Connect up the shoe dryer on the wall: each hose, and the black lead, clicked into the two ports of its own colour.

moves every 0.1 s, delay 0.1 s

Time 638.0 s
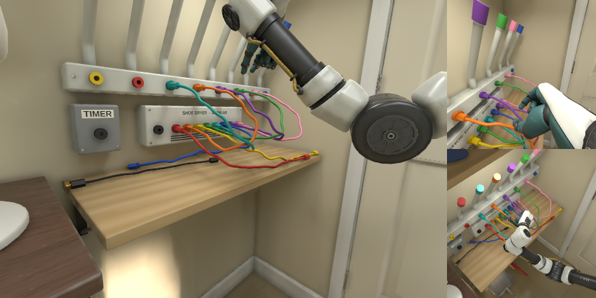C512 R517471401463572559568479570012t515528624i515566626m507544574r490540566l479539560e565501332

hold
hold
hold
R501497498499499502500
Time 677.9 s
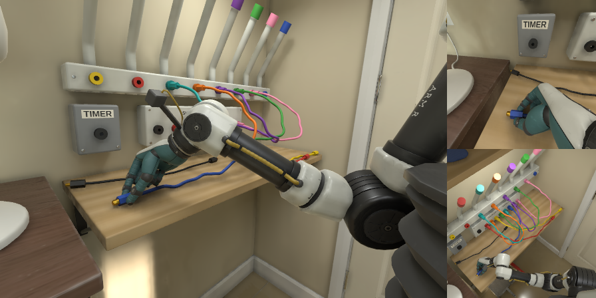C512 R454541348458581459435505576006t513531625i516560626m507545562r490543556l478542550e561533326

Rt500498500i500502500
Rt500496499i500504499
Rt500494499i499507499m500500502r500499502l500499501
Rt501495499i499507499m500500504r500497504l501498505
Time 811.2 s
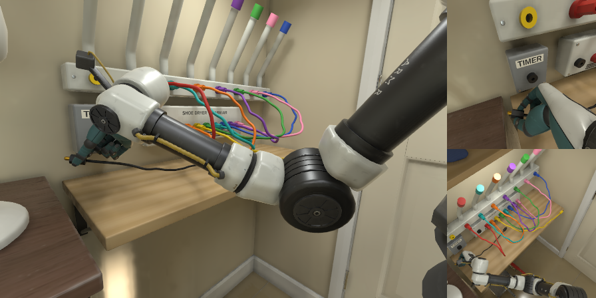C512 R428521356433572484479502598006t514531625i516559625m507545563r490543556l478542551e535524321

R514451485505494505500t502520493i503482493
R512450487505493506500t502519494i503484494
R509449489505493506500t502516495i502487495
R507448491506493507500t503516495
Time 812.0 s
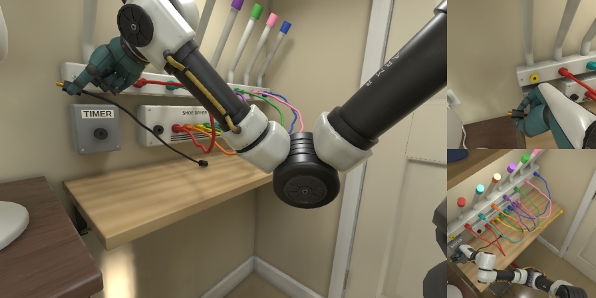C512 R432482349424562480462482591006t513531624i516559625m507545563r490543556l478542551e533518332

R498448499505492507500
R498450500504492506500
R497453501503493506500
R497458502502494505500
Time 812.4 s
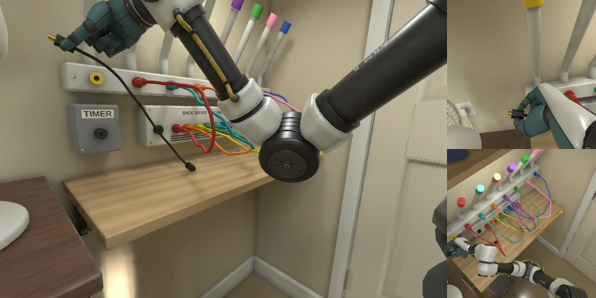C512 R431464349422557476455474586006t514531624i516559625m507545563r490543556l478542551e529509339

R497464502501495503500
R498468501500496502500
R499474501500497502500
R500481500
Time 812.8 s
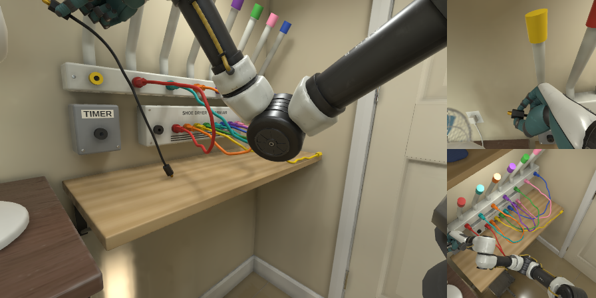C512 R430454350421555472452473583006t514531624i516559625m507545563r490543556l478542551e525502343

R500488500
hold
hold
hold
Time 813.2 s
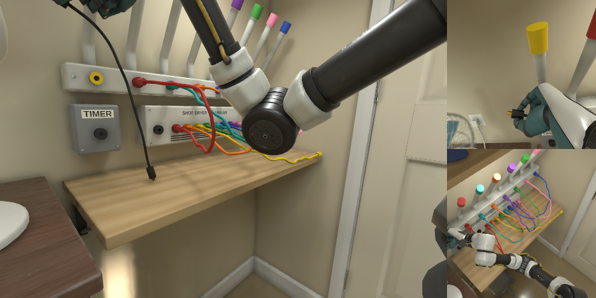C512 R430452350421555472452473583006t514531624i516559625m507545563r490543556l478542551e524501343

hold
hold
R502498498
R502498497
hold
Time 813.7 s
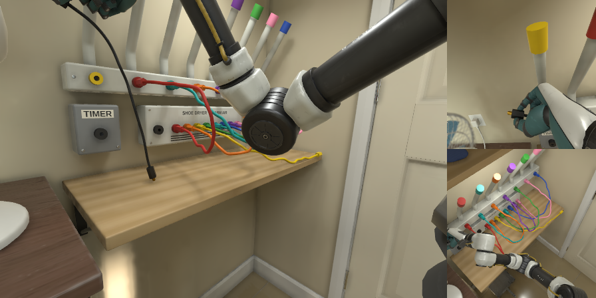C512 R430452350421555472452473583006t514531624i516559625m507545563r490543556l478542551e524501343

R501498498
hold
hold
R502502499501502500500
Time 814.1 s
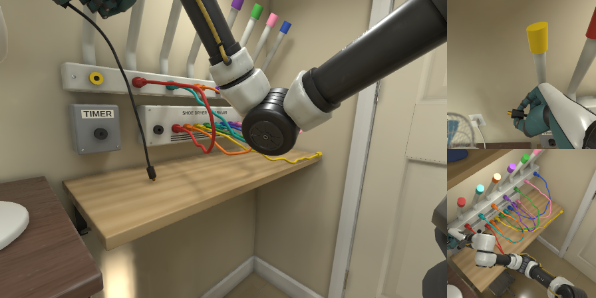C512 R430452350421555472452473583006t514531624i516559625m507545563r490543556l478542551e524501343

R503507500502504499500
R503516501503508499500
R504523502504512499500
R506531504505516499500
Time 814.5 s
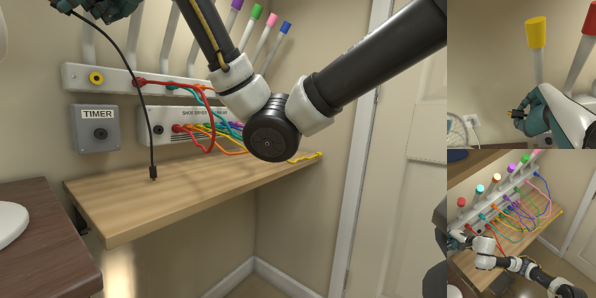C512 R431459352419557484461470587006t514531624i516559625m507545563r490543556l478542551e524506338

R508536506505518499500i502487496
R509540508505519499500t503520494i502484495
R509543510504520499500t504523492i503481493
R510543512504521500500t504525491i504478491
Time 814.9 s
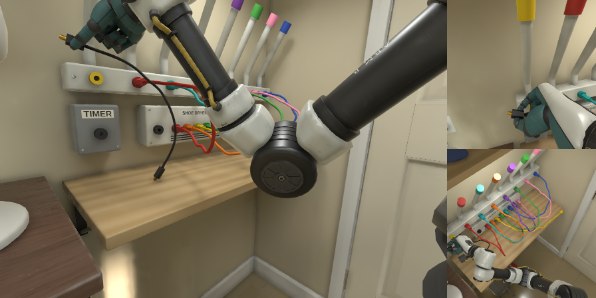C512 R434472355419558504480466592006t514531624i516559625m507545562r490543556l478542551e527517326

R510543514503521500500t505528489i505475488
R512541515503521500500t505531487i505473486
R513539517502521500500t505529488i504475488
R514537518503521499500t504522493i503484494
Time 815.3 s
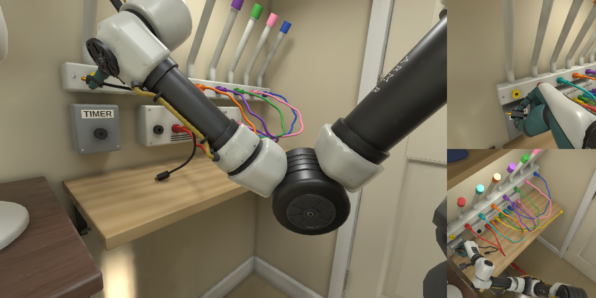C512 R439490363424558530508462592005t514531625i516557625m507545563r490543556l478542551e532525317

R514535519503521498500t503517495i501489496
R515531519504521496500
R515526520505520495500
R516522520505520493500
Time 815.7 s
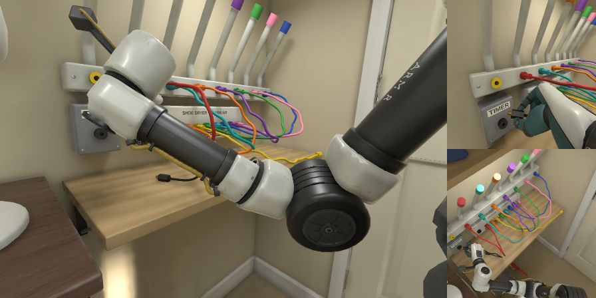C512 R445502371438559551529456585006t514531625i516558625m507545563r490543556l478542551e535527315

R516519520505519492500i502487495
R516516520505519492500
R515514521506518491500
R515511522506518491500
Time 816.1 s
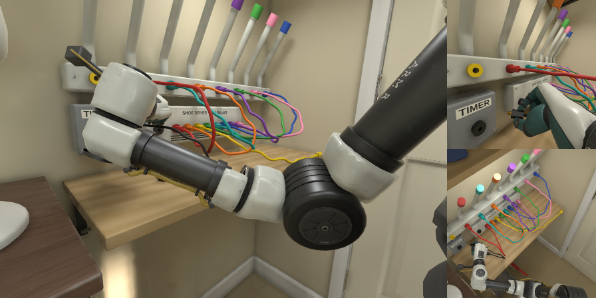C512 R451509380459561568543447573006t514531625i516558625m507545563r490543556l478542551e533526315

R514509522505518490500
R514508522504518490500
R513506521504517491500
R512504520503515492500
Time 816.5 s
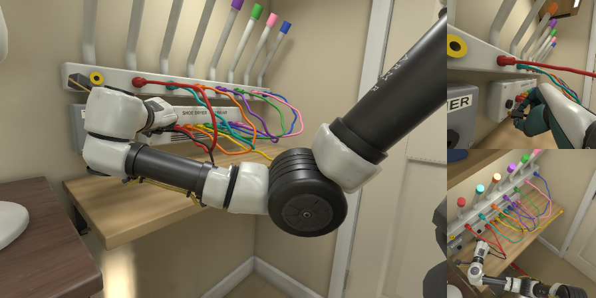C512 R457513389483561578551438560006t514531625i516558625m507545563r490543556l478542551e528522318

R510502518502514494500
R508501515501512495500
R506500512501510497500
R505500509501508498500
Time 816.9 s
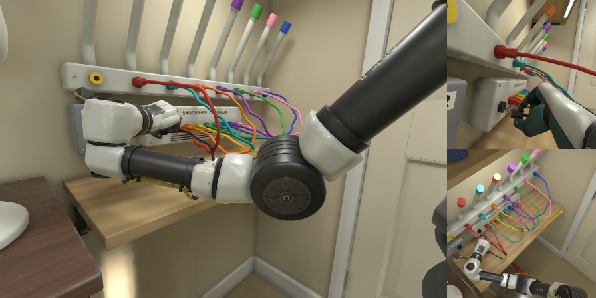C512 R460514395498560580555434551006t514531625i516558625m507545563r490543556l478542551e523518320

R504498507500506499500
R503498504
hold
hold
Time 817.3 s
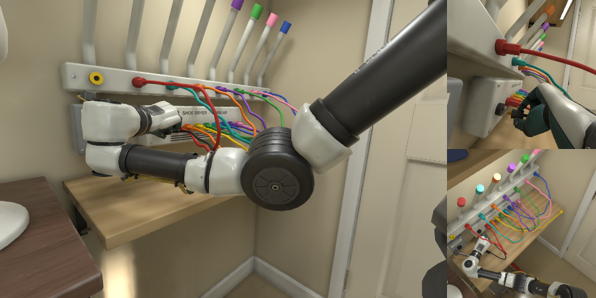C512 R461514396502560580557433549006t514531625i516558625m507545563r490543556l478542551e521516321

hold
R499498502501503502500
R497498505501505505500
R497497505501506505500
R498498503501504504500
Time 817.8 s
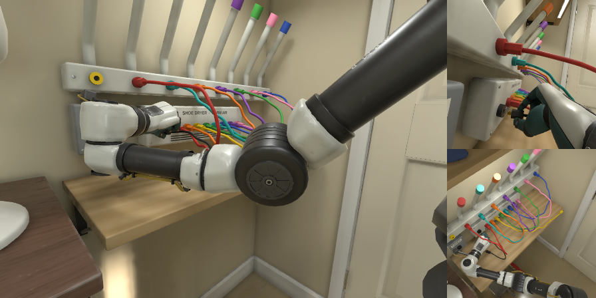C512 R460514398503560580562435545006t514531625i516558625m507545563r490543556l478542551e518513322

R500498501
R501498500
hold
hold
hold
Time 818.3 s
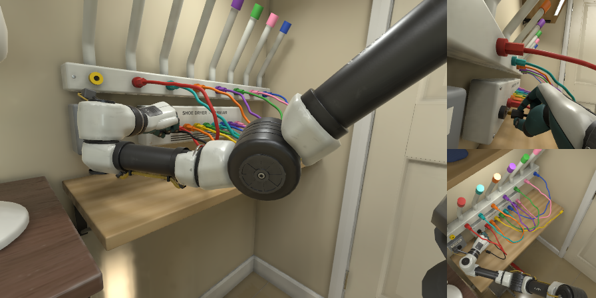C512 R460514399504559581563436544006t514531625i516558625m507545563r490543556l478542551e517512322

R500497499
R498496498
R497496499
R497497501
R497498503
R497498503
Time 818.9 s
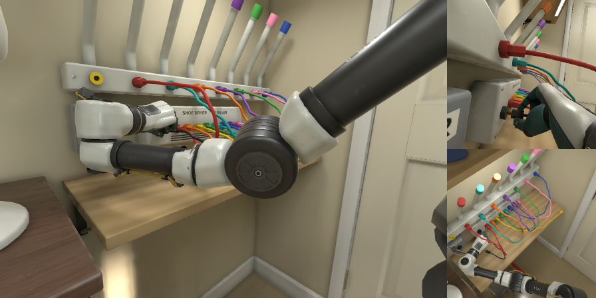C512 R459513399504559581563436544006t513531625i516558625m507545563r490543556l478542551e515511322

hold
R499497501t504520494i503483494
Rt505522492i503480492
Rt506525491i504477491
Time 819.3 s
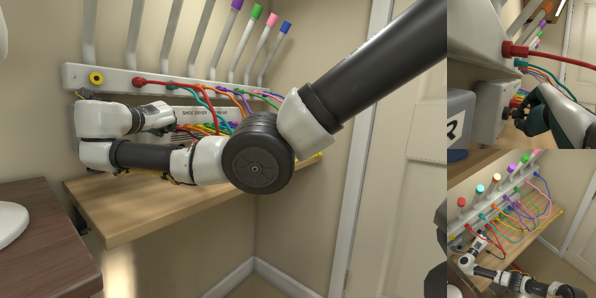C512 R458513399504559581563436544005t512532624i516559625m507545563r490543556l478542551e514510322

Rt507528489i505474488
R500498500502501502500t508531487i506471486
R499499499504501505500t508530488
R499500498506502507500i505472486
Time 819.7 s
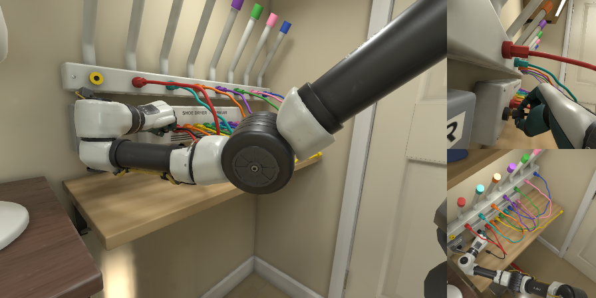C512 R458513400504558581564436542004t511532624i516558625m507545563r490543556l478542551e514510322

R499500498506502507500t509529488
R499500498506502507500
R498499498507502508500
R498499498506502507500i505473487
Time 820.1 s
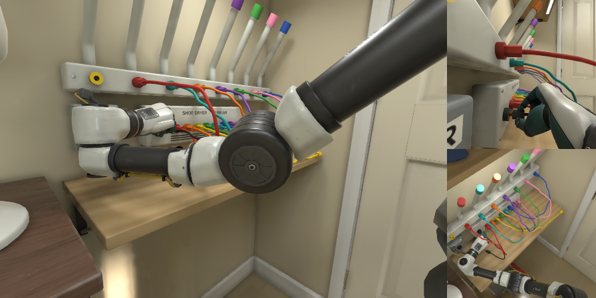C512 R458514399501551586572440535004t511533624i516558625m507545563r490543556l478542551e513510321

Rt507530488
hold
hold
R498497501501500501500t509538481i507464480
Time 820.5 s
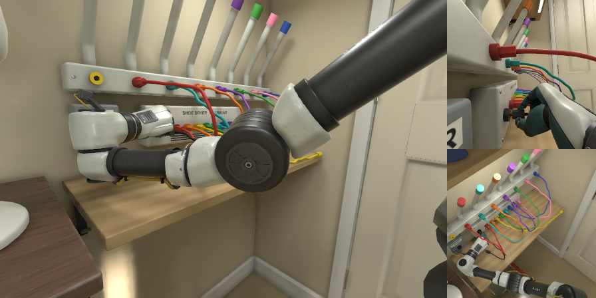C512 R458514399501549587574441532004t510533624i516559625m507545563r490543556l478542551e512509320

R496497502t510540480i508462478
R495497503502501502500t510541479i508462477
R494498504502501502500
hold
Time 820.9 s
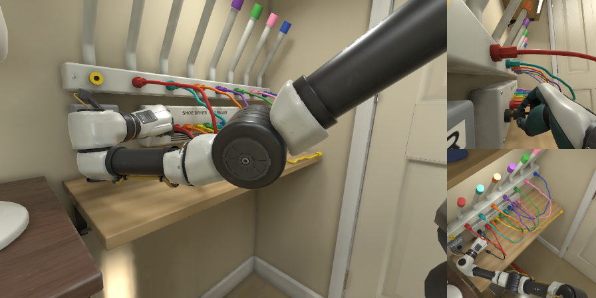C512 R457513400502547588575441530002t507535623i516559625m507545563r490543556l478542551e510506320

hold
Ri508459476
hold
hold
hold
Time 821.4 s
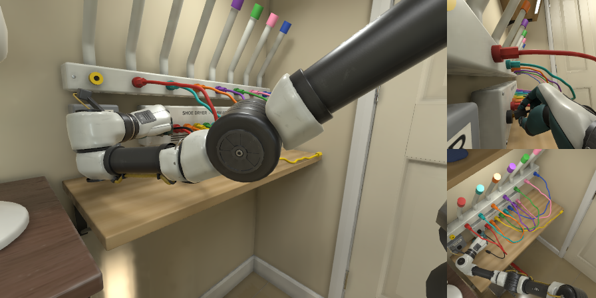C512 R457513400502546589576442528000t505538622i516560626m507545563r490543556l478542551e509506321

R495501500t516542475i510453469
R492502500501499501500t516543473i510452467
R490503500502499501500i511451466
R490503501502499501500t517538476i511448464
R492502501501498501500t517533480i512444462
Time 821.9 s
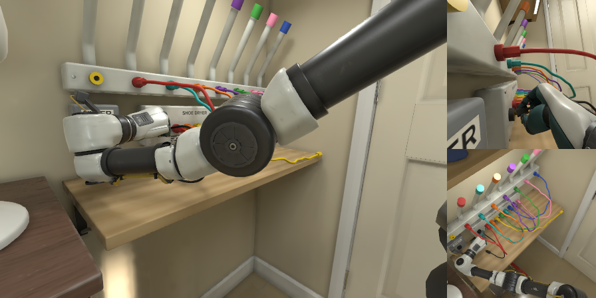C512 R454514401502544590577442527000t503548618i516568626m507545563r490543556l478542551e506503320

hold
Rt518529482i513441461
hold
hold
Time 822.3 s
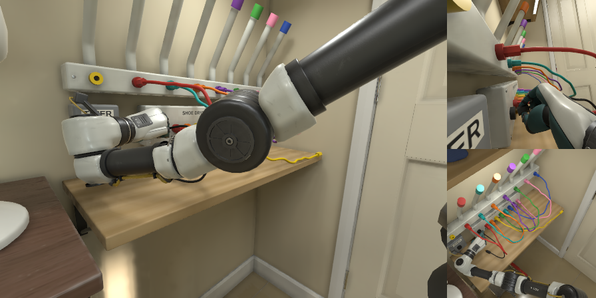C512 R454514401502544590577442527000t503548618i515569626m507545563r490543556l478542551e506502320

R497500499501498500500t517523488i510448471
R498500499t516517492i509452477
R500500498502497501500t516514495i508455480
R501500498t515512496i507458482
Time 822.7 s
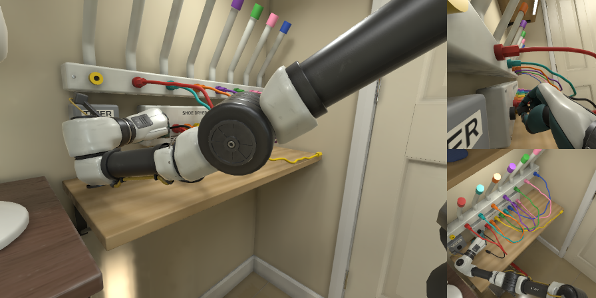C512 R454514400501542591577442527000t504546619i515568626m507545563r490543556l478542551e507504320

Rt515511497i507460484
Rt513515495i506463485
Rt512521491i506467486
R497500500
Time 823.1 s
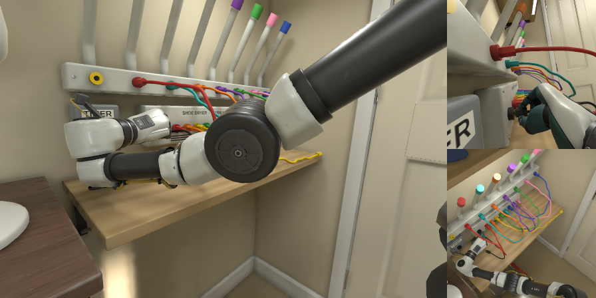C512 R455515400500542591577442527000t506540622i516563627m507545562r490543556l478542551e508506320

Ri505468487
Rt511521492
hold
Rt511520492
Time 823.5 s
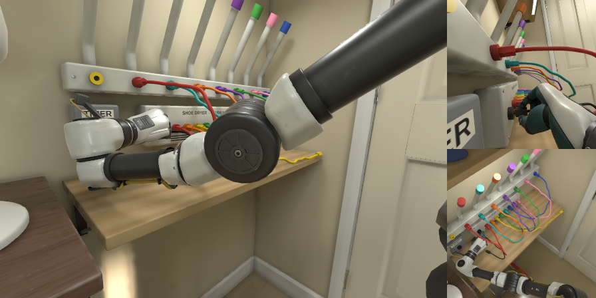C512 R455515400500542591577442527000t506541622i517564627m507545562r490543556l478542551e508506320

hold
R496500501501498502500t511524489i505463483
R495500501503496504500t512525488
R493501502504494506500i506462482
R491502503505493507500t512525489
R491501503504494507500
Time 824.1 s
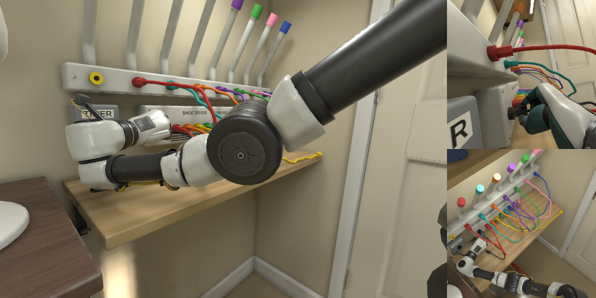C512 R455515400494537593579446527000t505542621i515565627m507545562r490543556l478542551e510507320

hold
R492500502
hold
R492500502
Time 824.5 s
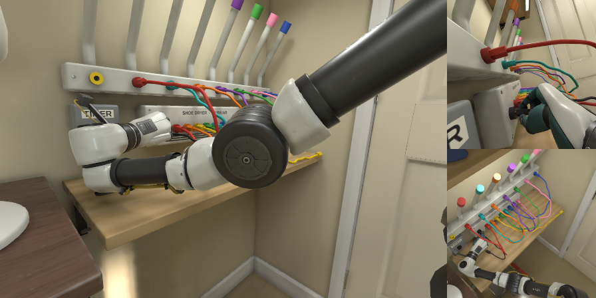C512 R454515400491535593581448527000t504543621i515566627m507545562r490543556l478542551e510508320

hold
R491499502501498501500t513524489i508459481
R490498502502498501500
R488499503503499503500
R487500504503498504500
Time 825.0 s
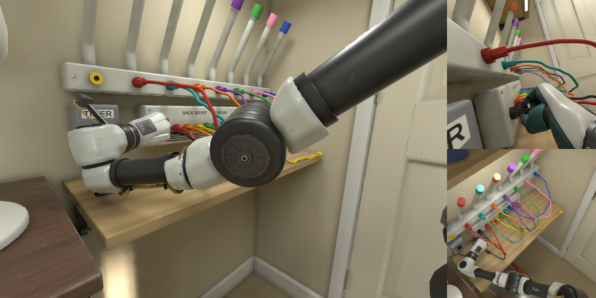C512 R454515400491532594582448525000t503546620i515567627m507545562r490543556l478542551e509506320

hold
hold
R492499501500498501500
hold
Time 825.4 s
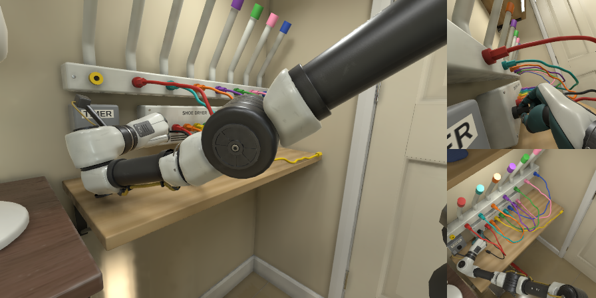C512 R453515401490530595583450524000t503547619i515568627m507545562r490543556l478542551e507504320

R492499501500498500500
hold
R494499501499496499500t515515494i507460484
R498498500496493497500t514513495i506463486
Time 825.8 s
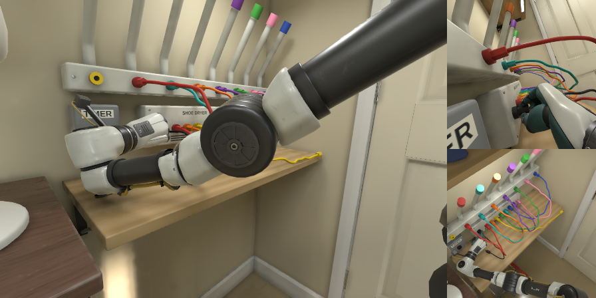C512 R453515401490530595583450525000t503547619i515568628m507545562r490543556l478542551e507504320

R503497499493490495500t514511497i506465488
R506496499492488493500t513510497i505467489
R507496498493489494500t513511497i505469490
R506497498494491495500i505471490
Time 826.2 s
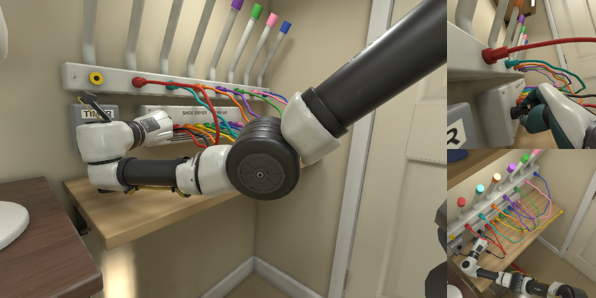C512 R454515400482539590576447539000t506541622i516564628m507545562r490543555l478542551e518514321

R505497498496494497500t511514496
Ri504474491
Rt510515495
hold
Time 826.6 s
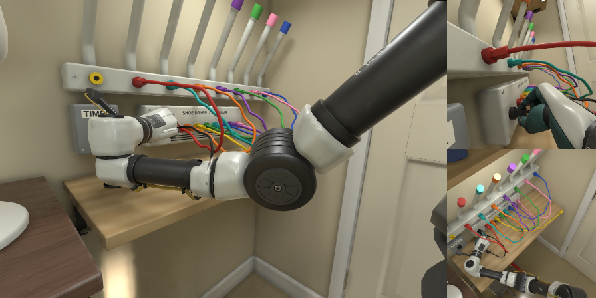C512 R455514401478543588572447544001t507538623i515563627m507545562r490543555l478542550e522516322

hold
R501498499
hold
hold
hold
R501498499
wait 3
Rt509515495i504476492
R502498498t509508497i503484494m500499503r500500503l500499501
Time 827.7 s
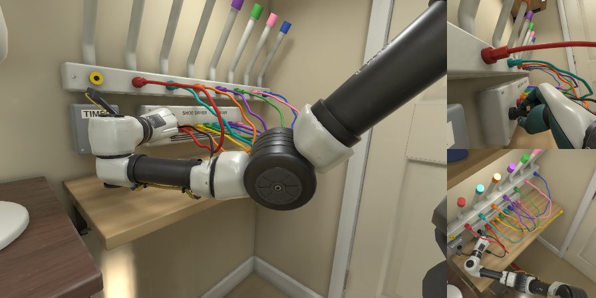C512 R455514401478543588572447544001t507538623i515562627m507545563r490543555l478542550e522516322

Rt508497500i501496497m500497506r500499504l501498505
R502499497t508490501i500504498m499499507r500499507l501498506
R502498497t506489501i499504498m499500505r500499506
Rt503491501i499503499m500500503r500499506
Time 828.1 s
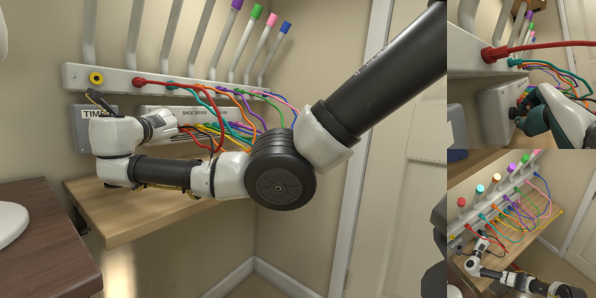C512 R455515400478543588572447544011t515530624i515567626m506544570r490541561l478540556e522517322

Rt501497500m500500502l500500502
Rm500500502r500500505
Rm500500502r500500506l500500502
R502497500t499500500i500498499m500500502r500501506
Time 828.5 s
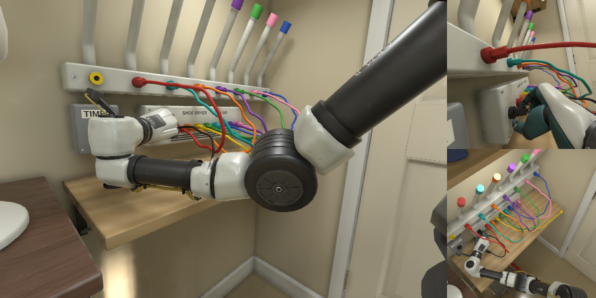C512 R455515400478543588572447544015t516527624i515569625m506543572r490539566l478540558e522517322

Ri500497500m500500502r500502505
Rl501499501
Ri500497500
R502497500
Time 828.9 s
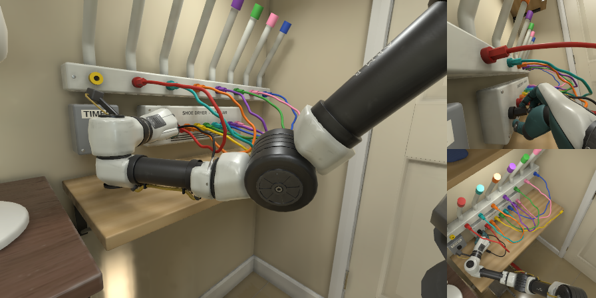C512 R455514400478543588572447544014t515526624i515568626m506543574r490540569l479539560e522517322

R502497500i500497499
Rr499501501
Rr499501500
Ri500497500
